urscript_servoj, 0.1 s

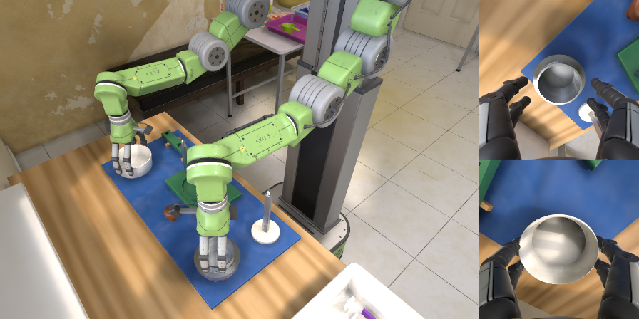R joints 5 15 28 50 143 113 96, 572 -238 54, 0 0 -100, 74 67 0, 108, tips 19 -63 148, 18 61 147, -18 60 147, -18 -62 147. L joints 3 10 46 41 40 -119 86, 578 220 106, 0 0 -100, -67 -74 0, 98, tips 18 57 147, 18 -57 147, -18 -57 147, -18 57 147. Torso joints 785. Base. Camera 813 587 770, -47 -57 -68, -77 64 0
servoj([0.0814, 0.2591, 0.4871, 0.8698, 2.4947, 1.9713, 1.6806]) # right
rq_move(37) # right
set_thumb([0.019, -0.063, 0.148]) # right
set_index([0.018, 0.061, 0.147]) # right
set_middle([-0.018, 0.060, 0.147]) # right
set_ring([-0.018, -0.062, 0.147]) # right
servoj([0.0466, 0.1745, 0.7957, 0.7152, 0.7024, -2.0742, 1.4941]) # left
rq_move(57) # left
set_thumb([0.018, 0.057, 0.147]) # left
set_index([0.018, -0.057, 0.147]) # left
set_middle([-0.018, -0.057, 0.147]) # left
set_ring([-0.018, 0.057, 0.147]) # left
set_torso([0.785])
set_base([0.000, 0.000, 0.0000])

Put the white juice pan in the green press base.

servoj([0.0567, 0.1883, 0.5981, 0.9308, 2.4114, 2.1202, 1.6230]) # right
rq_move(67) # right
set_thumb([0.018, -0.055, 0.149]) # right
set_index([0.018, 0.046, 0.149]) # right
set_middle([-0.018, 0.046, 0.149]) # right
set_ring([-0.018, -0.045, 0.149]) # right
servoj([0.0471, 0.1719, 0.7976, 0.7171, 0.7032, -2.0750, 1.4941]) # left
rq_move(56) # left
set_thumb([0.018, 0.057, 0.146]) # left
set_index([0.018, -0.057, 0.146]) # left
set_middle([-0.018, -0.057, 0.146]) # left
set_ring([-0.018, 0.057, 0.146]) # left
set_base([0.000, 0.000, 0.0001])
